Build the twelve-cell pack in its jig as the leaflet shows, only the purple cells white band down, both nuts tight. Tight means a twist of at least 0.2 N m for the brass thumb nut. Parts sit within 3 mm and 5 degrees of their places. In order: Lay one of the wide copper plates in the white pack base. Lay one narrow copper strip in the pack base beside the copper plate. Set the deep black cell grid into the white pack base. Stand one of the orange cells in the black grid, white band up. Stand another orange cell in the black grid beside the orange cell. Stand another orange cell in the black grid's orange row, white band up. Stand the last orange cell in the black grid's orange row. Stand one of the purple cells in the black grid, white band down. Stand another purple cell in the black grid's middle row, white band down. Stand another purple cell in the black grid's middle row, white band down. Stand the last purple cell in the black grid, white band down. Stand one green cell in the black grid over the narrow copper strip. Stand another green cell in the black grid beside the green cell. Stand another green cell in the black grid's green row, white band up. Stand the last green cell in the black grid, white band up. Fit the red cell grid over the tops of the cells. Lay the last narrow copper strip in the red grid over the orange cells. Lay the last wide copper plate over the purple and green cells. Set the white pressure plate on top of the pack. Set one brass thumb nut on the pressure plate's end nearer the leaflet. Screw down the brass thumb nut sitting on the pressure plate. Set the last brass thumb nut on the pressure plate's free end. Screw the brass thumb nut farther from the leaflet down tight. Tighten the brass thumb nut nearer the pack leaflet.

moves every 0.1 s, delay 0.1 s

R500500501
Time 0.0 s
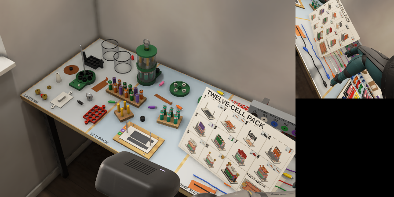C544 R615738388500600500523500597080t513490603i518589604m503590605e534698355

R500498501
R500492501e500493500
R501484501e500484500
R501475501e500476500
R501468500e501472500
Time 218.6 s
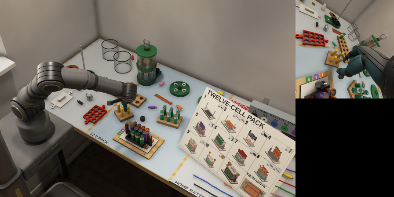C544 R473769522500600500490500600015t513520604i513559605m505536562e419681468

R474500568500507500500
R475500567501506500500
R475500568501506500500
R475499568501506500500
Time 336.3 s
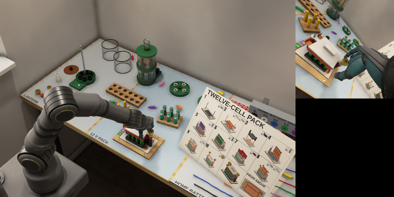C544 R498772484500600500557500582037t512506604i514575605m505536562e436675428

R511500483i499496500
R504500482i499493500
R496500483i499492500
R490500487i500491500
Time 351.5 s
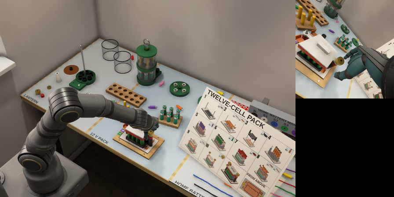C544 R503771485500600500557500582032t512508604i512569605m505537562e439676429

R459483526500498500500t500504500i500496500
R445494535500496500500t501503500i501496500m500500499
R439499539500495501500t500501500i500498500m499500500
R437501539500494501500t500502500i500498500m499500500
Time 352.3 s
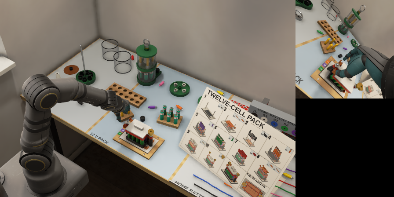C544 R470766505500600500549500587024t513514604i513565605m505536563e421669436

R437501540501492500500
R438501539501492501500
R438501540501493501500
R438501540500493501500
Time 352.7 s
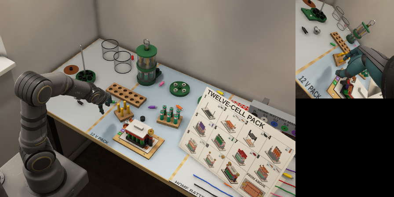C544 R451767517500600500542500591024t513514604i513565605m505537563e415669439

R436501541500493500500
R435501541500492500500
R435501540501492500500
R435501540501492500500
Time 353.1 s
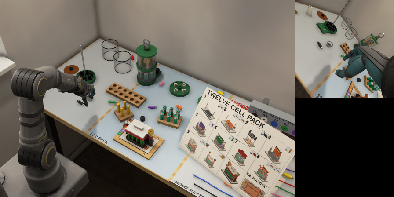C544 R431767529500600499535501594024t513514604i513565605m505537563e410669445

R436502540501493500500
R436502540500493500500
R436501540500493500500
R436501539500492500500
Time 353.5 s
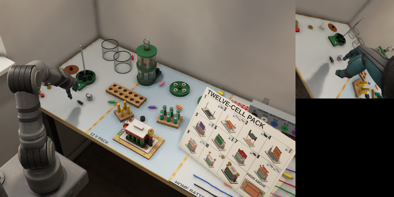C544 R408768544500600500526500596024t513514604i513565605m505537563e402673456

R436501539500492501500
R437501539501492501500
R437501539501492501500
R437501539501493500500e484525531
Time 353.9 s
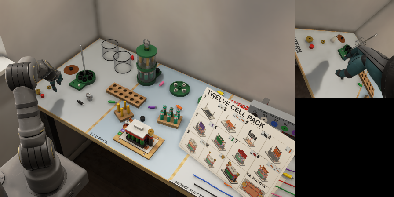C544 R391768555500600500519500598024t513514604i513565605m505537563e398677462

R437502539500493500500e484529532
R438506539500493500500
R441512537501494501500
R452526530501495501500
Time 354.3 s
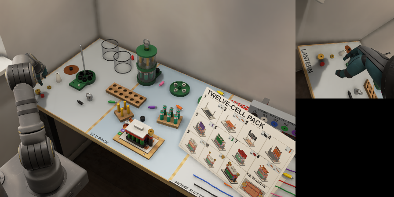C544 R368770568501600499511501599024t513514604i513565605m505537563e391689475

R466540521
R482546512
R492543505
R498530501
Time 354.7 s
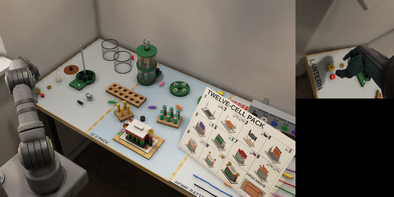C544 R360781574500600499508501600024t513514604i513565605m505537563e386698481

R500516500
hold
hold
hold
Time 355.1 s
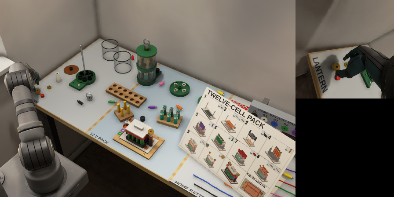C544 R359787574500600500508500600024t513514604i513565605m505537563e384702483

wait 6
R502499499
hold
hold
hold
hold
R501508499
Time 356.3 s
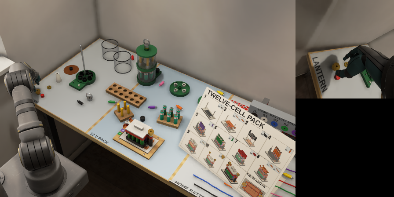C544 R359787574500600500508500600024t513514604i513565605m505537563e384702483

R501516499
R501522499
R501521499
R501514499
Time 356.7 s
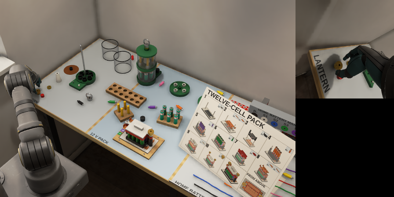C544 R360792574500600500508500600024t513514604i513565605m505537563e383704484

hold
hold
hold
R501500500
hold
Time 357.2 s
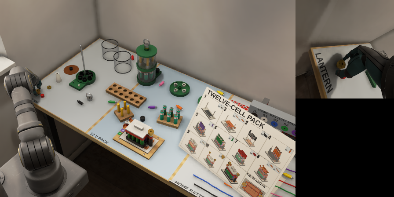C544 R360794574500600500508500600024t513514604i513565605m505537563e382705484

Rt500505500i500495500
hold
hold
Rt500504500i500495500
Rt500504500
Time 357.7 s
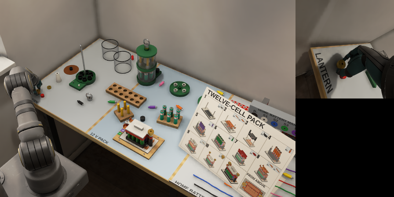C544 R360794574500600500508500600017t513519604i513560605m505537563e382706484

Ri500495500
Rt500504500i500495500
Rt500502500i499500500
Rt500504499i500497499m500500499
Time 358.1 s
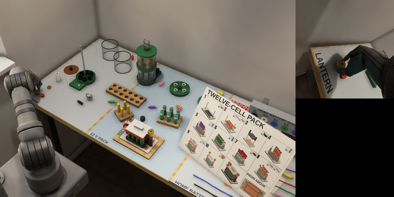C544 R360794574500600500508500600013t513521605i513556606m505537563e382706484

Rt500508498i501493498m500500497
Ri501492498
Rt500508498i501491498m500500497
Rm500500497
Rt501508498
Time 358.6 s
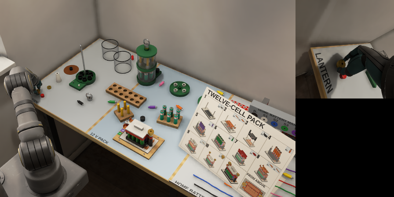C544 R360794574500600500508500600011t513522604i513556605m505537560e382706484

Rm500500497
Ri502491498
R500496499m500500497
R501482499t500509498
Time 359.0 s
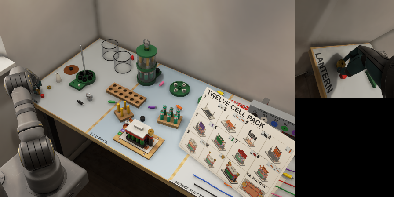C544 R360794574500600500508500600011t513522604i513555605m505537556e382706484

R502465499i501490497m500500498
R507447497500499500500t501509498m500501498
R515439492t501510498
R529443483500498500500i501490497
